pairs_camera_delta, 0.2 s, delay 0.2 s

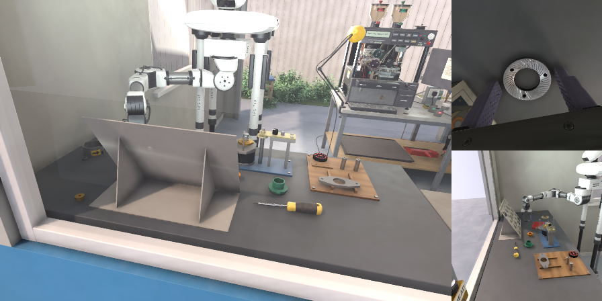R -317 48 1041, -4 90 43, 37 -38 85, 70. Base. Camera 517, 4 -90 -43

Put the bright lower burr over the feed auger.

position x=+0 y=+0 z=+0 grip=-30
